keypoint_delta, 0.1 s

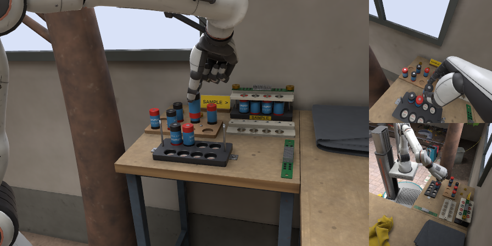R 8 273 846, -34 94 10, 27 0 96, 13, tips 22 42 176, 22 88 178, 9 64 89, -14 60 80, -31 60 72. Base. Camera 438, -3 39 92, 100 7 0

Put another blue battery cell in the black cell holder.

R513522473505501515500502488t502518495i503483494m500500500r500500501l501500500
